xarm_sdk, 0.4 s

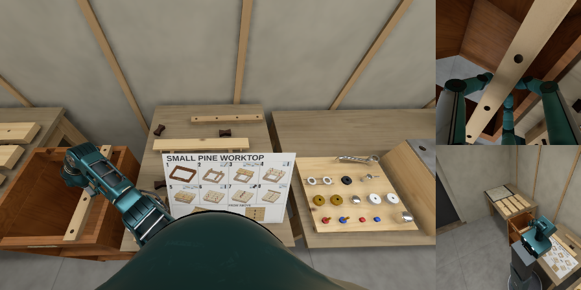R 411 459 68, 0 7 -100, -3 -100 -7, 35, tips 0 -39 153, 17 10 148, -17 10 148. Base. Camera 102 -3 748, 58 -3 -82, -6 -100 0
arm.set_servo_cartesian([411.4, 458.7, 68.3, -176.3, 0.0, -2.0])
arm.set_gripper_position(202)
arm.move_thumb(0.0, -39.2, 152.6)
arm.move_index(16.5, 9.5, 147.9)
arm.move_middle(-16.7, 9.6, 148.1)
base.move(0.0, 0.0, 0.0)

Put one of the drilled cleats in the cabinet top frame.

arm.set_servo_cartesian([411.4, 458.9, 63.3, -177.1, 0.1, -2.0])
arm.set_gripper_position(116)
arm.move_thumb(0.0, -13.0, 143.6)
arm.move_index(4.3, 2.7, 140.7)
arm.move_middle(-3.7, 1.6, 141.0)
